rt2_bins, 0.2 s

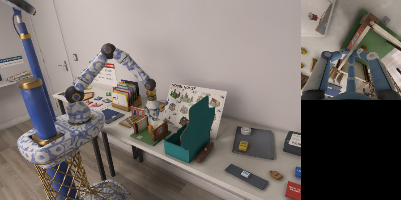R 419 -312 893, 6 2 -100, -100 0 -6, 4, tips 0 -13 146, 7 6 144, -5 6 144. Base. Camera -496 -1165 1548, 67 64 -38, 66 -75 -10

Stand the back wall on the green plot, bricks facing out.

0 128 128 125 128 128 128 255 128 128 128 128 128 128 128 128 128 128 128 128
